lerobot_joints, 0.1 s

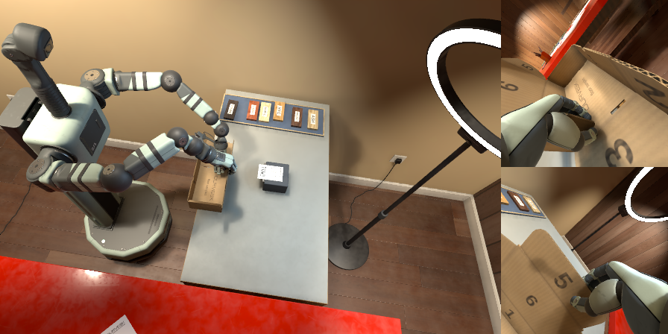R joints 112 10 83 63 66 12 -44, 657 -36 1125, 13 1 -99, 98 11 13, 11, tips 13 28 105, 18 52 105, 3 51 105, -11 51 102. L joints 95 19 43 59 8 -42 -101, 588 97 873, 2 -4 -100, -11 99 -4, 16, tips 13 -30 103, 18 -56 104, 4 -60 104, -10 -56 102. Torso joints 770. Base. Camera 756 -631 2179, -1 50 -86, 99 14 7
{"right_j1.pos": 111.5, "right_j2.pos": 9.8, "right_j3.pos": 83.3, "right_j4.pos": 62.8, "right_j5.pos": 66.4, "right_j6.pos": 12.5, "right_j7.pos": -44.0, "right_grip.pos": 14, "right_thumb_x.pos": 12.7, "right_thumb_y.pos": 27.7, "right_thumb_z.pos": 104.5, "right_index_x.pos": 17.8, "right_index_y.pos": 52.0, "right_index_z.pos": 105.0, "right_middle_x.pos": 3.1, "right_middle_y.pos": 50.6, "right_middle_z.pos": 105.3, "right_ring_x.pos": -10.5, "right_ring_y.pos": 50.8, "right_ring_z.pos": 102.2, "left_j1.pos": 94.9, "left_j2.pos": 19.2, "left_j3.pos": 43.3, "left_j4.pos": 59.3, "left_j5.pos": 7.5, "left_j6.pos": -41.6, "left_j7.pos": -101.2, "left_grip.pos": 20, "left_thumb_x.pos": 13.2, "left_thumb_y.pos": -29.6, "left_thumb_z.pos": 102.6, "left_index_x.pos": 17.7, "left_index_y.pos": -55.8, "left_index_z.pos": 104.0, "left_middle_x.pos": 3.8, "left_middle_y.pos": -60.2, "left_middle_z.pos": 104.4, "left_ring_x.pos": -10.4, "left_ring_y.pos": -56.5, "left_ring_z.pos": 102.3, "t1.pos": 769.7, "forward.pos": 0.0, "left.pos": 0.0, "turn_left.pos": 0.0}

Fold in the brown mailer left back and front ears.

{"right_j1.pos": 111.2, "right_j2.pos": 9.6, "right_j3.pos": 83.1, "right_j4.pos": 62.1, "right_j5.pos": 66.0, "right_j6.pos": 12.2, "right_j7.pos": -44.4, "right_grip.pos": 4, "right_thumb_x.pos": 12.7, "right_thumb_y.pos": 31.7, "right_thumb_z.pos": 104.5, "right_index_x.pos": 17.8, "right_index_y.pos": 48.0, "right_index_z.pos": 105.0, "right_middle_x.pos": 3.1, "right_middle_y.pos": 45.6, "right_middle_z.pos": 105.3, "right_ring_x.pos": -10.5, "right_ring_y.pos": 45.8, "right_ring_z.pos": 102.2, "left_j1.pos": 93.1, "left_j2.pos": 18.3, "left_j3.pos": 42.7, "left_j4.pos": 57.4, "left_j5.pos": 7.6, "left_j6.pos": -42.0, "left_j7.pos": -101.7, "left_grip.pos": 25, "left_thumb_x.pos": 13.2, "left_thumb_y.pos": -27.6, "left_thumb_z.pos": 103.5, "left_index_x.pos": 17.6, "left_index_y.pos": -57.8, "left_index_z.pos": 105.0, "left_middle_x.pos": 3.5, "left_middle_y.pos": -61.7, "left_middle_z.pos": 105.2, "left_ring_x.pos": -11.1, "left_ring_y.pos": -57.1, "left_ring_z.pos": 102.3, "t1.pos": 768.8, "forward.pos": 0.0, "left.pos": 0.0, "turn_left.pos": 0.0}
